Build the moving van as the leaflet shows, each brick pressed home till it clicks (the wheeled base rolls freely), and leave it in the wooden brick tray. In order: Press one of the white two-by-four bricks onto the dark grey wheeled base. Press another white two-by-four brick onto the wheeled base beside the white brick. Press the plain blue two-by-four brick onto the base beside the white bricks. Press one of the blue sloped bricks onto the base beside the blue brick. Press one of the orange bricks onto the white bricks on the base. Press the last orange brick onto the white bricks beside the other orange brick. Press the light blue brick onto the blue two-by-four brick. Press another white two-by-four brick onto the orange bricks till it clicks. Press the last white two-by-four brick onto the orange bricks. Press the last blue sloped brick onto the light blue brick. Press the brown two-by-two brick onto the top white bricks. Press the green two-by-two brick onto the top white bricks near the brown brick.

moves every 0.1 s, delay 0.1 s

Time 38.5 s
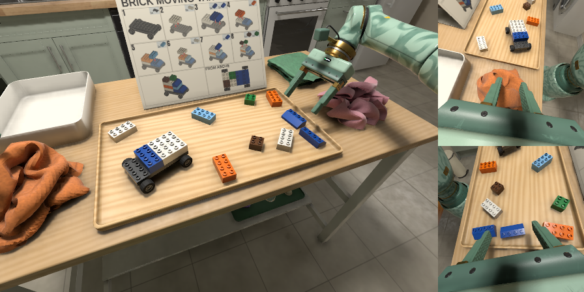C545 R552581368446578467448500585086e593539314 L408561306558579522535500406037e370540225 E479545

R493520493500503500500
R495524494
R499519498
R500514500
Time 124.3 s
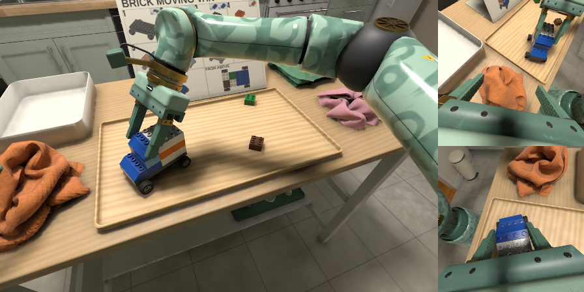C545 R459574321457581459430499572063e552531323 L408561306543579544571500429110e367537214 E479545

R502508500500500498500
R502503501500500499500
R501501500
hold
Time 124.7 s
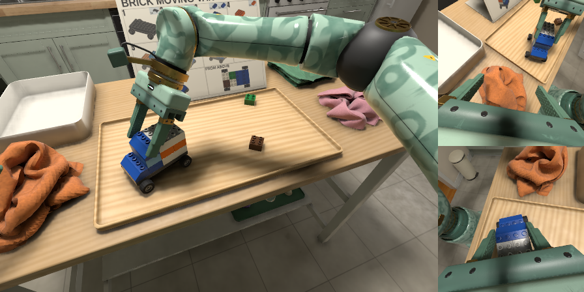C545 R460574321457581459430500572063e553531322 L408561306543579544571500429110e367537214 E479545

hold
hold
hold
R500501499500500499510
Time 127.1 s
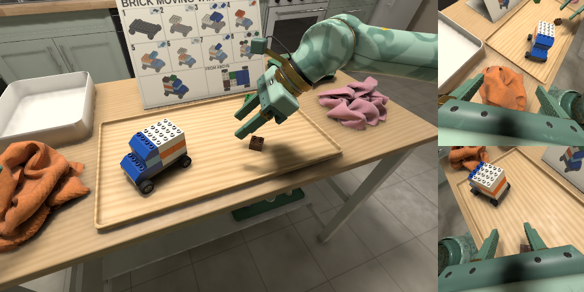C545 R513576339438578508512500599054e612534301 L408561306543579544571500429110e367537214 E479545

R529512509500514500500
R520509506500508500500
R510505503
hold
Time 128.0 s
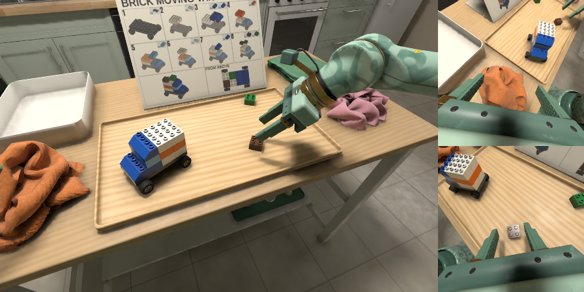C545 R522581342440578517528500596041e617537295 L408561306543579544571500429110e367537214 E479545

R495522501
R498519500
R500514499
R500509499
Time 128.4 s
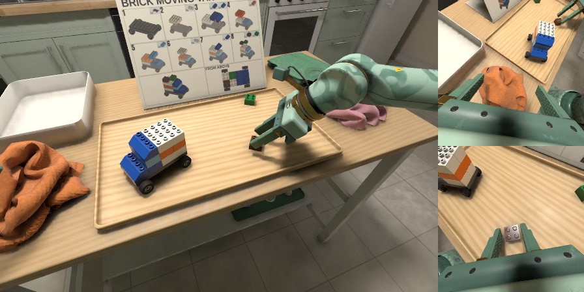C545 R520590343441578519531500595040e616539297 L408561306543579544571500429110e367537214 E479545

hold
hold
hold
R501500500500501500476
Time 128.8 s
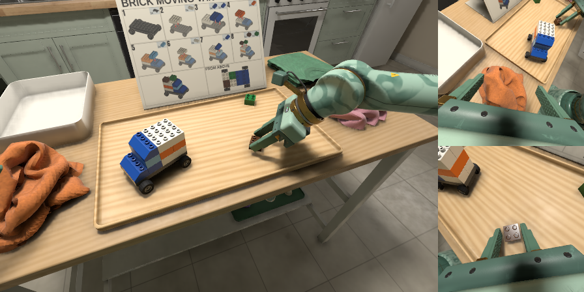C545 R520591343441578520531500595040e616539297 L408561306543579544571500429110e367537214 E479545

hold
hold
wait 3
R499490499
R498480499500501500500
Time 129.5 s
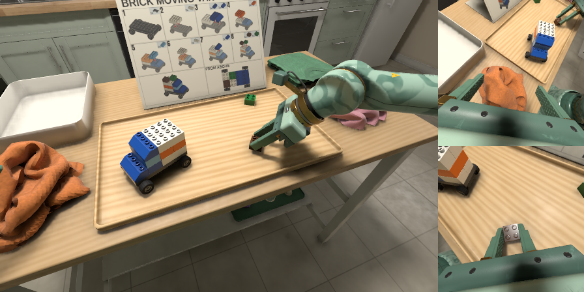C545 R520591343441578520532500595031e616539296 L408561306543579544571500429110e367537214 E479545

R492468498500505500500
R485462497500509500500e492484508
R474458495500511500500
R464459493500512500500
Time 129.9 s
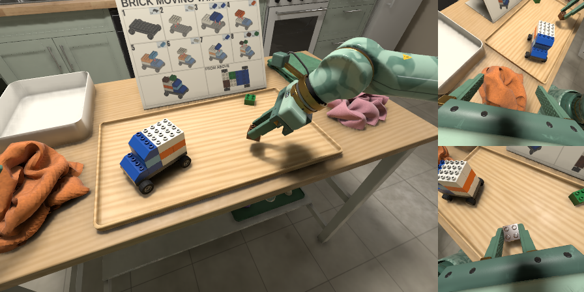C545 R516577342443578525540500592031e613533300 L408561306543579544571500429110e367537214 E479545

R455465491500513500500
R450473490500514500500
R447482489500514500500
R446488489501513500500e439474525
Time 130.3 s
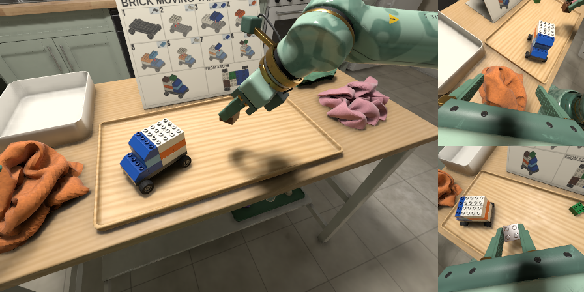C545 R497564338449578535557500582031e594523312 L408561306543579544571500429110e367537214 E479545

R449493489501512500500
R456498490500511501500
R467502493500508501500
R477502495500505500500
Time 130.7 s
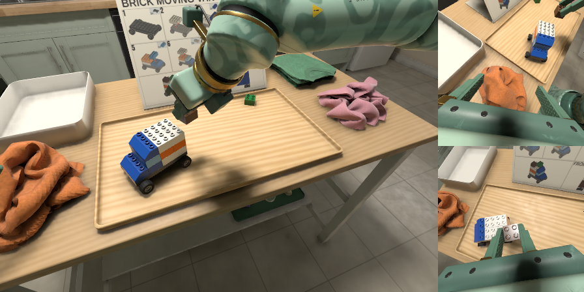C545 R477562334455578543570500572031e572516318 L408561306543579544571500429110e367537214 E479545

R489501497500503500500
hold
hold
hold
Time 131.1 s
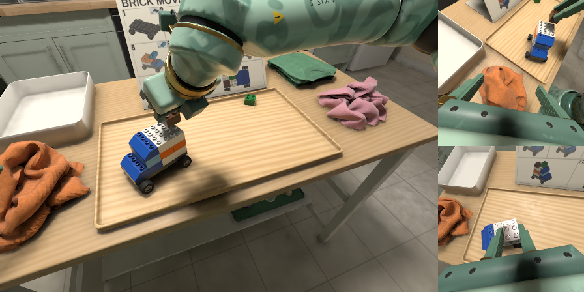C545 R472563333457578545572500569031e568516319 L408561306543579544571500429110e367537214 E479545

hold
R495502503
R491505507
R489507509500499500500
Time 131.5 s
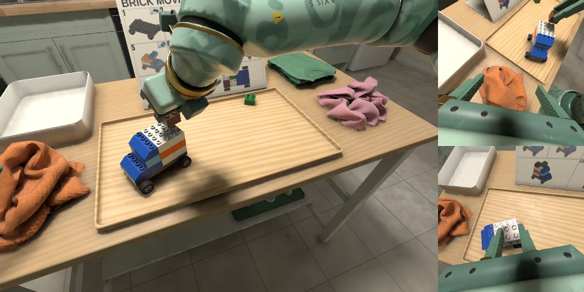C545 R471563334457578545572500569031e566517319 L408561306543579544571500429110e367537214 E479545

R490506509
R494504506
R498503501
hold
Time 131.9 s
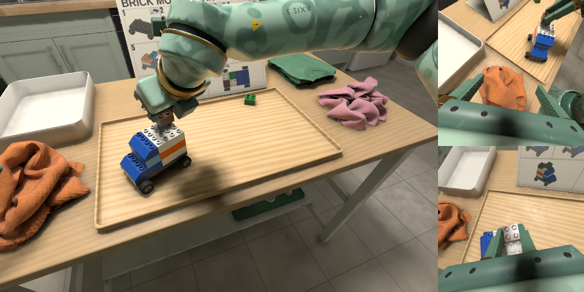C545 R468566337457578544572500570031e564519320 L408561306543579544571500429110e367537214 E479545

hold
R501499500
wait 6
R500500499
R499501499501500500500
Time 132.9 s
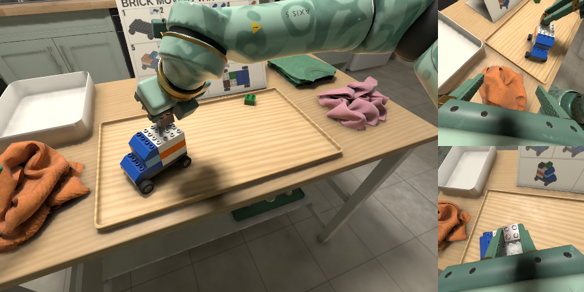C545 R468566337456578545572500570031e564519320 L408561306543579544571500429110e367537214 E479545

R499502499
R500502499
R500501500
R500501500
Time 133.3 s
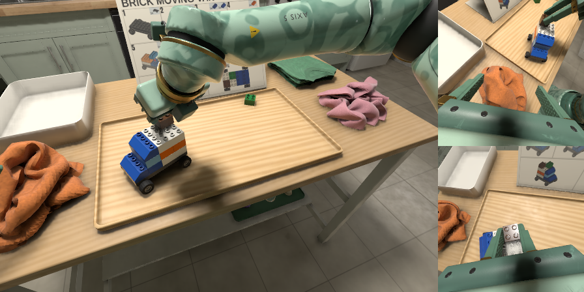C545 R468567337456578545572499570031e564519320 L408561306543579544571500429110e367537214 E479545

R501501499
R501502498
R501504499
R501507499499500499500
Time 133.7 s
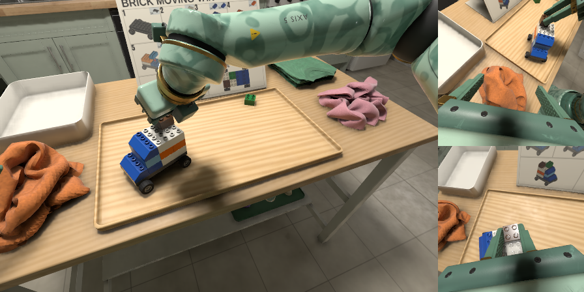C545 R468567337456577546572499570031e564519320 L408561306543579544571500429110e367537214 E479545

R500510500498500499500
R500513500498500498500
R500511501498500498500
R501510501
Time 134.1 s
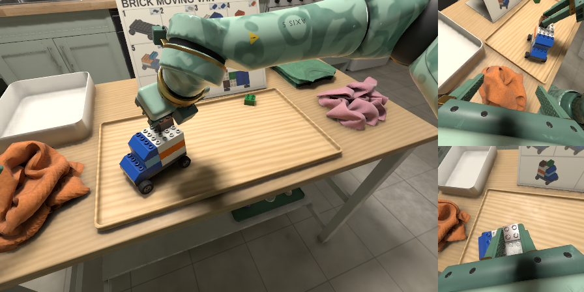C545 R467568337456578545571500570031e563520321 L408561306543579544571500429110e367537214 E479545

R501506500499500499500
R501502500500500500500
hold
R501501500
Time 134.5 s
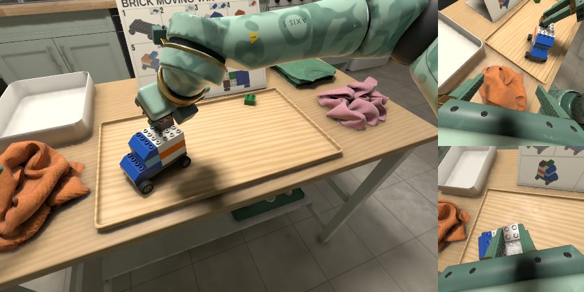C545 R468568337456578545571500570031e564520320 L408561306543579544571500429110e367537214 E479545

hold
hold
R500501499
R500501499500500500510
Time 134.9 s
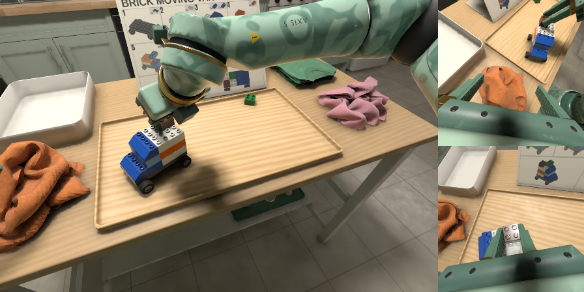C545 R468568337456578545571500570031e564520320 L408561306543579544571500429110e367537214 E479545

R500501499500500500507
hold
hold
R500495499
